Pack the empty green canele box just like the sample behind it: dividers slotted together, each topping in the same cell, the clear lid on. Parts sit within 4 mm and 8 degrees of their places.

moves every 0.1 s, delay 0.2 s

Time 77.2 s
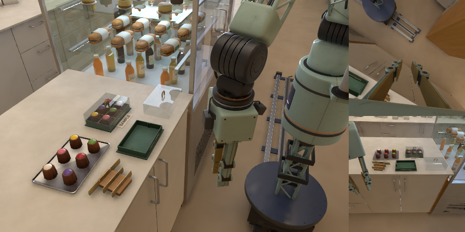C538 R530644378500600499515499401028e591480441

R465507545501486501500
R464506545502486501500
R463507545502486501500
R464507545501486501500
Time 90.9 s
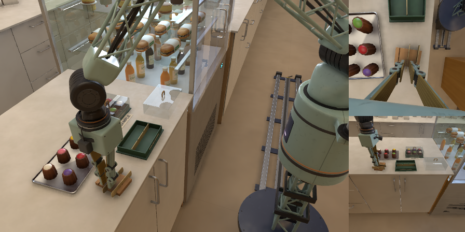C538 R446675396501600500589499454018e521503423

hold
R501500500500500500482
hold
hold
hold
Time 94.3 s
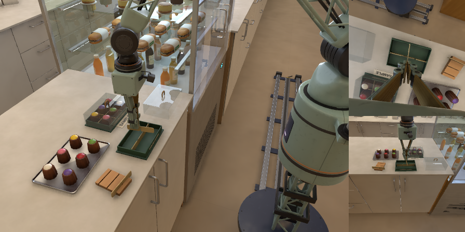C538 R463666458500600499476499403000e529483460

R501502507501504499500
R500504502
R500508500
R500508499
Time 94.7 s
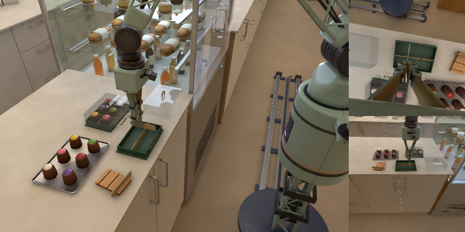C538 R464667463500600500468500405000e529483465

R500505499
hold
hold
hold
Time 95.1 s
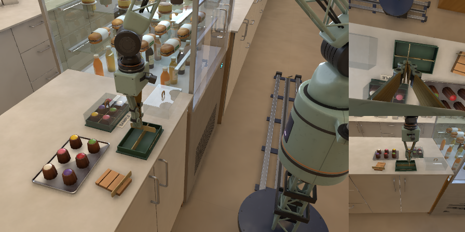C538 R464669463500600500468500405000e527485464

hold
R500502500
R500504500
R500506500
R500506500
R500506500
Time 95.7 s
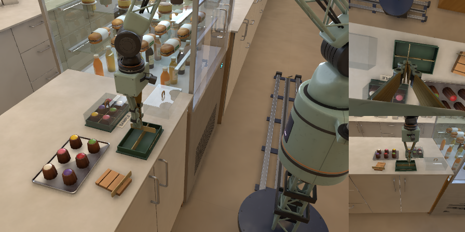C538 R464670463500600500468500405000e527486464

R500506500
R500507500
R500506500
R500506500
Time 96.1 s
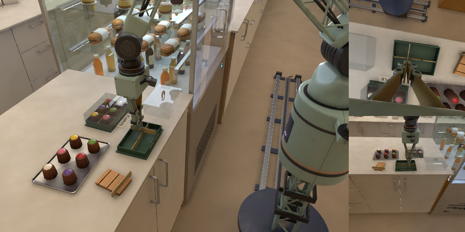C538 R464673463501600500468500405000e525487464

R500505500
R500505500
R500505500
hold
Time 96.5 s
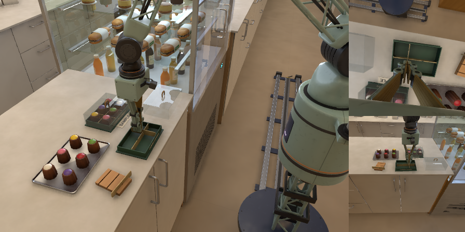C538 R464675463500600500468500405000e524489464

hold
hold
R500501500
hold
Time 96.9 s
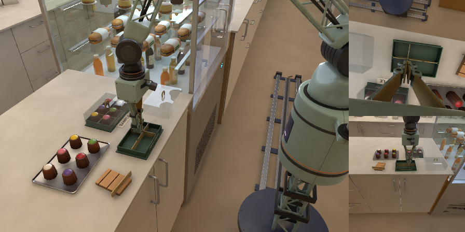C538 R464676463500600500468500405000e523490464

hold
R500500500500500500512
hold
hold
hold
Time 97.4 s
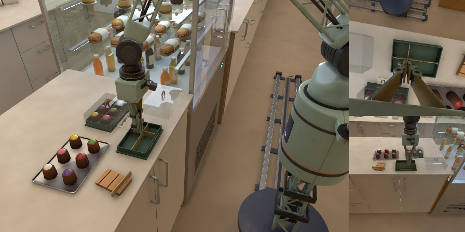C538 R464676463500600500468500405008e523490464

R500496500
R500488500
R500481497500498500500
R499480491500495500500
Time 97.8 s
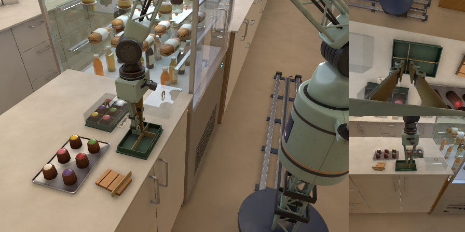C538 R464675463500600500468500405018e523489464

R498486483500490500500
R497494475500485500500
R496499469500482500500
R495500465500481500500
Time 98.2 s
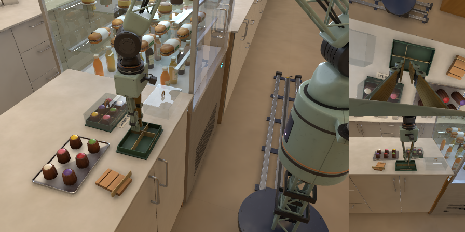C538 R464669458500600500478500403018e527485462

R496500465500480500500
R496500466499480500500
R496500466499480500500
R496500466499480500500
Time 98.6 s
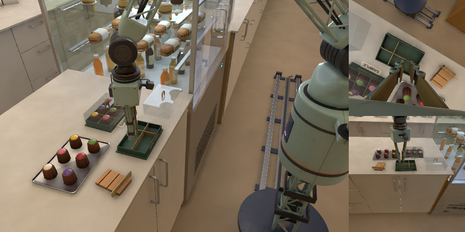C538 R462668444500600501506501400018e527486453

R496500465499480500500
R495500466499480500500
R495500466499480500500
R496500465499480500500
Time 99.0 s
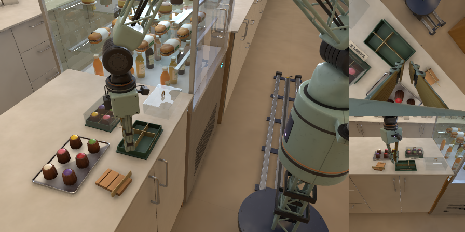C538 R459668430500600501534500406018e527488444

R496500465499481501500
R496500466499481500500
R496500466499480500500
R495500465499480500500
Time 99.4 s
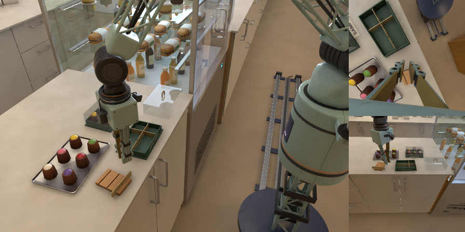C538 R458668416500600501559500419018e527490435

R496502465499481501500
R496503465499482501500
R496504470499484501500
R497504478499488500500
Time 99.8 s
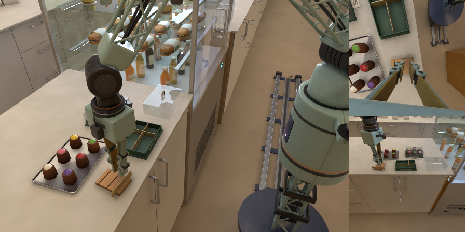C538 R456669401500600501580500439018e527493426

R498503486499493500500
R499501493499497500500
R500500497
R500500500499499501500
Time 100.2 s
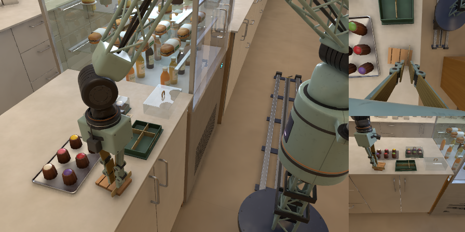C538 R454670393500600501588500452018e526496420

R500500500
hold
hold
R500508500
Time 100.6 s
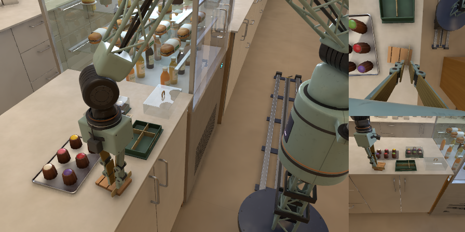C538 R454670392500600500589500454018e527496420

R500515500
R500517499
R500512500
R500505500
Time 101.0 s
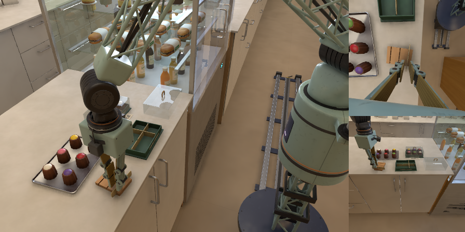C538 R454674392500600500589500453018e525498420

hold
hold
R500499500500500500482
R500500500
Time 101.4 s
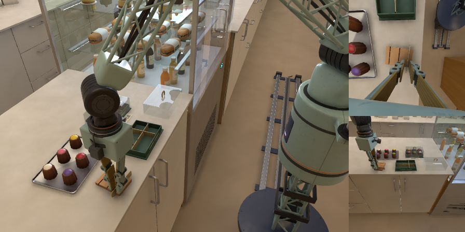C538 R454676392500600500589500453018e524500419

hold
hold
hold
hold
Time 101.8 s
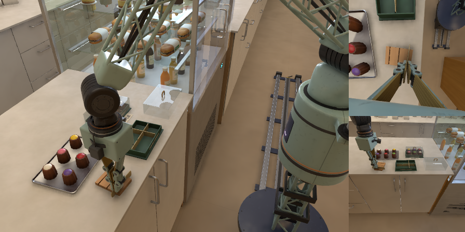C538 R454676392500600500588500453001e524500419

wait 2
R500492500
R500483501500501500500
R501476504500503499500
R501476509500506499500
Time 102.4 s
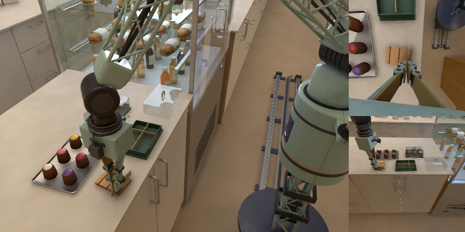C538 R454674392499600500588500453000e524499419

R501484516500512499500
R502492522500516499500
R501500526500519500500
R502500527500519500500
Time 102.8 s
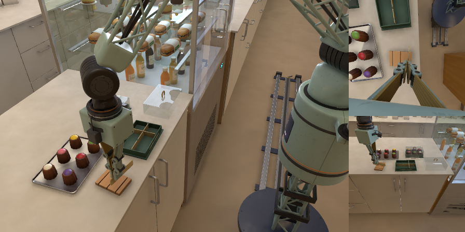C538 R455666397500600500582500443000e528493423

R502498527501519500500
R502499527501519499500
R502500527501519499500
R502500527501519500500
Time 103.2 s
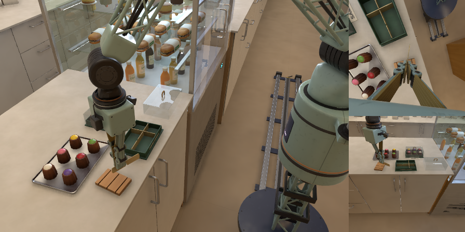C538 R456665408499600499563500422000e528490430

R502499527501520500500
R502499527501520500500
R502499527500519499500
R502498527500519499500
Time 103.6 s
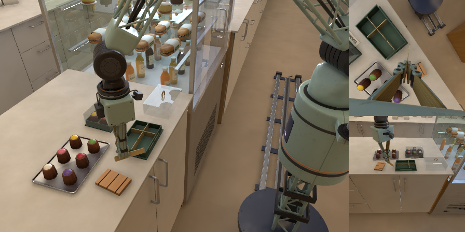C538 R457665419500600499538500408000e528488436

R502499527501519500500
R502499527501519500500
R503499527501519500500
R502500528501519499500
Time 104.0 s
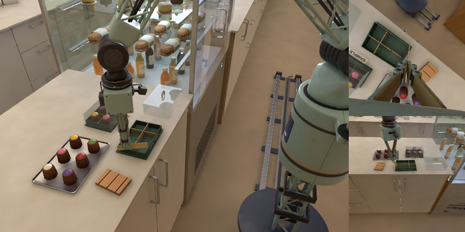C538 R458665430500600499512499401000e528487444

R502502528501519499500
R502504529501519500500
R502504525501516500500
R502503519501512500500
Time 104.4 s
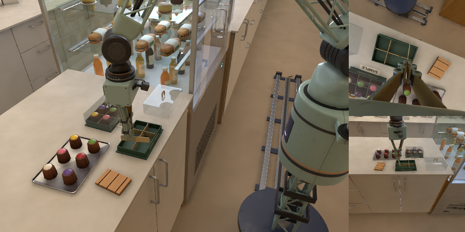C538 R459665442500600499484500401000e528485451

R501502511501507500500
R501502506
R500504502500501500500
R500507501
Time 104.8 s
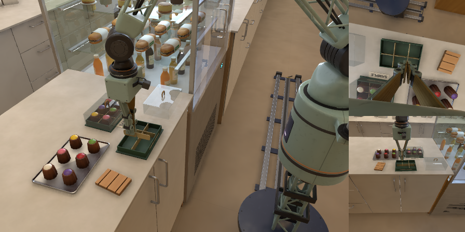C538 R459666449500600500469500405000e527485456

R500507500
R500504500
R500502500
hold
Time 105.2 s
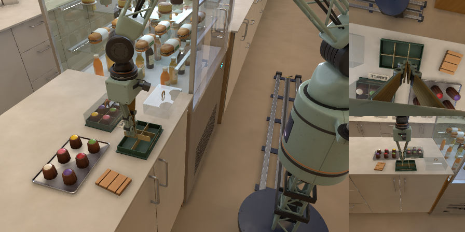C538 R460669449500600500468500405000e526487456

R500500500
hold
hold
hold
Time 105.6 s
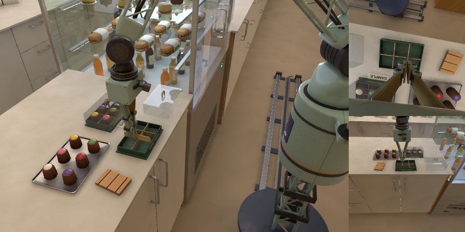C538 R459669449500600500468500405000e526487456

R500501500
R500503500
R500505501
R500506501
R500506500
R500506500
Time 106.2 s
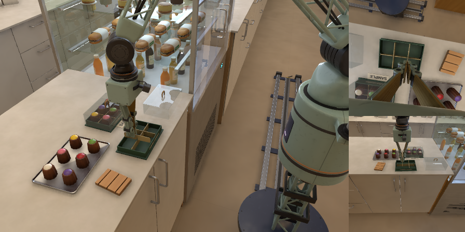C538 R459670450500600500468500405000e525488456

R500506500
R500506500
R500507500
R500507500
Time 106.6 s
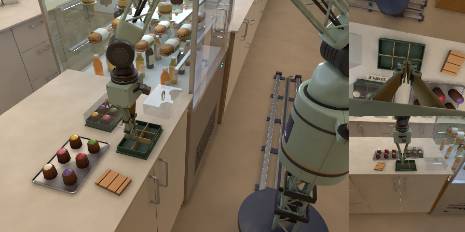C538 R459673450500600500468500405000e524489456

R500506500
R500505500
R500504500
hold
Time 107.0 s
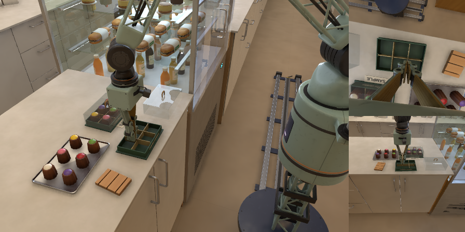C538 R459676450500600500468500405000e522491456

hold
hold
R500500500500500500512
hold
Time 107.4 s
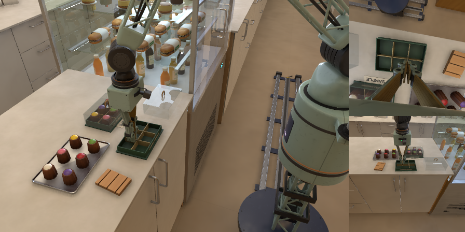C538 R459676450500600500468500405000e522492456

hold
hold
hold
R500492500
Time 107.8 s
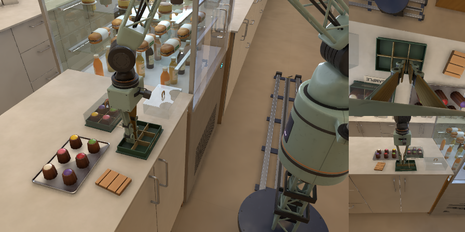C538 R459676450500600500468500405018e522492456

R499484499500500500536
R495473496500502500500
R488470492500505500500
R475477485500509499500
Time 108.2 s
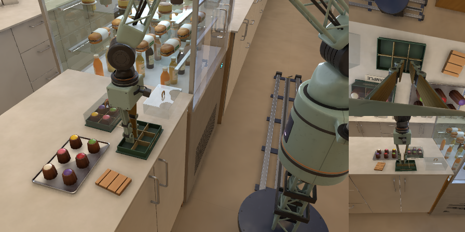C538 R459673450500600500468500405027e524490456

R463489477500512499500
R454499471500515499500
R452500469500516500500
R452499469500517501500
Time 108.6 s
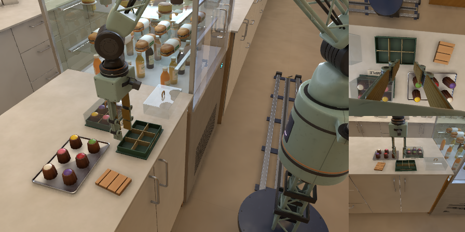C538 R450664444500600500457500410054e525489453

R451501469500517502500
R451501468500517502500
R451499468499517502500
R450500468499517502500
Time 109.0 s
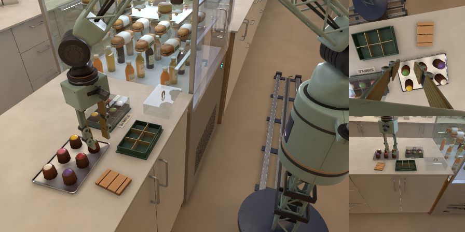C538 R430663432502600501437502422054e516501445

R451501469499517503500
R454503470499515503500
R457505472499514503500
R466506478499511502500
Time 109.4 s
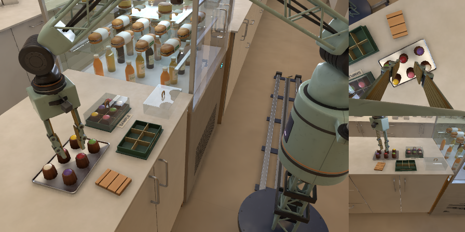C538 R410662419502600501420502440054e507517439

R476506485499507502500
R486504492499504503500
R492502495
hold
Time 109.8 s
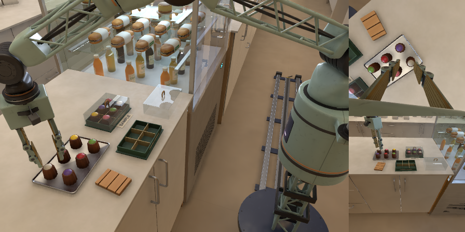C538 R396664410502600501412502453054e500533434

R499500499500500501500
hold
hold
R499505500
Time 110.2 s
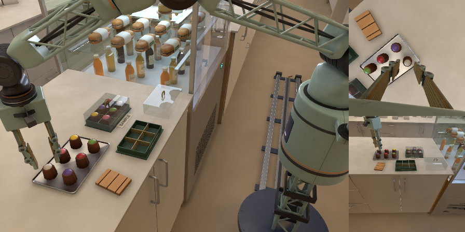C538 R394664409500600500411500455054e500534433

R500511500
R500517500
R500518500
R500513500
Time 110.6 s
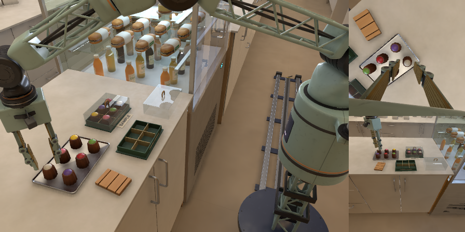C538 R394666409500600500411500455054e500536433

R500508500
hold
R500501500500500500484
hold
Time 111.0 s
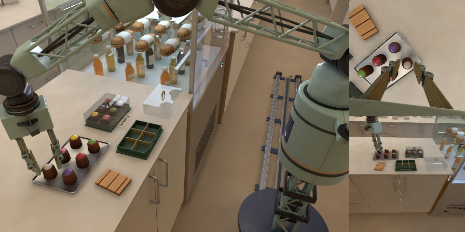C538 R394672409500600500411500455054e498539433

hold
hold
hold
hold
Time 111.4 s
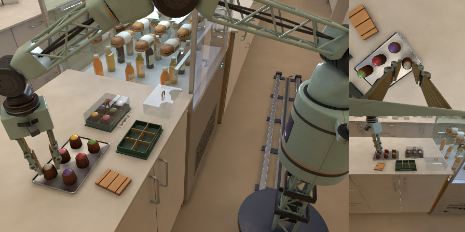C538 R394672409500600500411500455038e498539433

R500500500500500500497
hold
hold
hold
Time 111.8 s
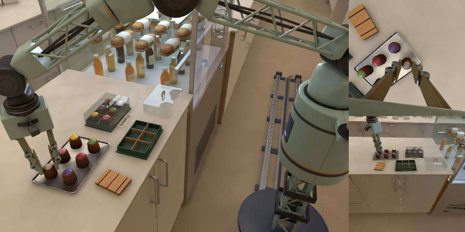C538 R394672409500600500411500455037e498539433

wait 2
R500491500
R501482501
R505469504
R512465508
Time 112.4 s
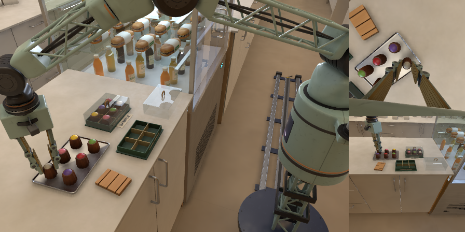C538 R394670409500600500411500455036e499538433

R524472517
R537485525
R544496531
R546497532
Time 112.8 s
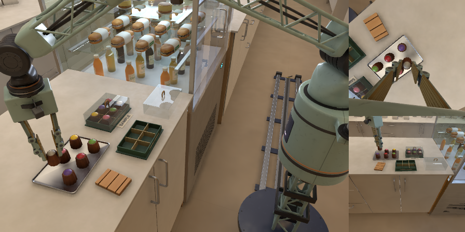C538 R401659414499600500411500455036e504525435

R547498531
R547499532
R547499532
R546499532
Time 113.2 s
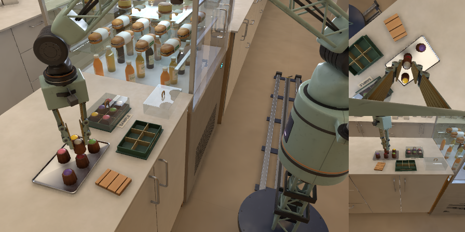C538 R420658427498600500411498455036e514505442

R546500532
R546500532
R546500532
R547499532
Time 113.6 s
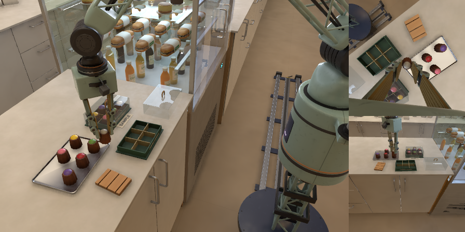C538 R440658440498600500411498455036e523491450

R546499532500501498500
R546500532
R546501532
R543503530
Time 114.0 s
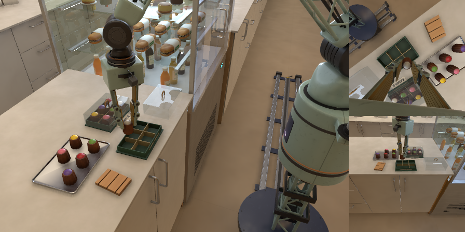C538 R459658453498600499410498456036e532481457

R535504524
R525504517
R513503509
R506501504
